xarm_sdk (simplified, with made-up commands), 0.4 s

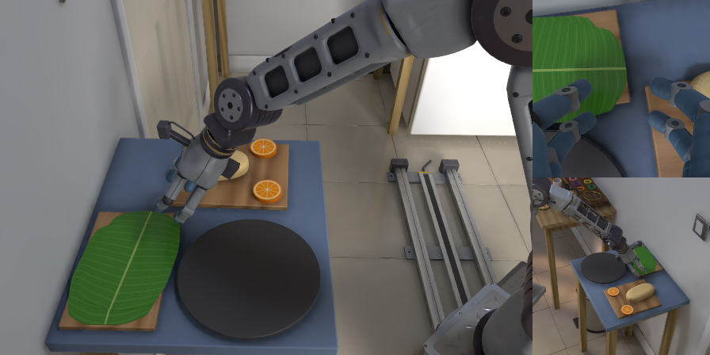R 619 -545 71, 36 -40 -84, -74 -67 1, 54, tips 18 -35 147, 18 35 147, -18 35 147, -18 -35 147. Base. Camera 888 32 697, -46 -56 -69, -77 63 0
arm.set_servo_cartesian([619.2, -545.3, 71.2, 179.3, -32.4, -47.2])
arm.set_gripper_position(363)
arm.move_thumb(18.4, -35.0, 146.5)
arm.move_index(18.4, 34.8, 146.6)
arm.move_middle(-18.4, 34.8, 146.6)
arm.move_ring(-18.4, -34.7, 146.8)
base.move(0.0, 0.0, 0.0)

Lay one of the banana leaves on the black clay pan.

arm.set_servo_cartesian([631.2, -557.1, 66.4, 181.6, -30.7, -47.9])
arm.set_gripper_position(345)
arm.move_thumb(18.4, -33.0, 146.5)
arm.move_index(18.4, 32.3, 146.6)
arm.move_middle(-18.4, 32.3, 146.6)
arm.move_ring(-18.4, -32.2, 146.8)
base.move(0.1, 0.2, 0.0)
